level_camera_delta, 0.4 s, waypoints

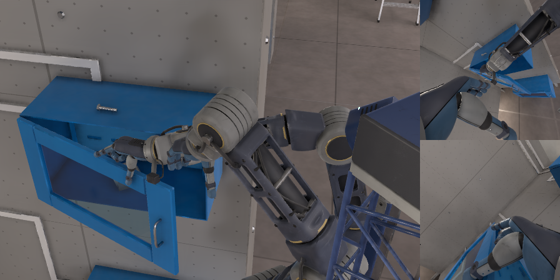R -232 758 929, -54 84 10, -76 -53 38, 60, tips 13 -10 103, 13 89 104, 5 36 62, -9 34 55. L -24 585 690, 0 100 0, 54 0 -84, 81, tips 13 10 103, 18 -89 104, 3 -89 105, -11 -90 102. Camera 2234, 0 59 81, 100 0 0

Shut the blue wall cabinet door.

R544500576509517495499t499500500i500500500m500500500r500500500 L500500500
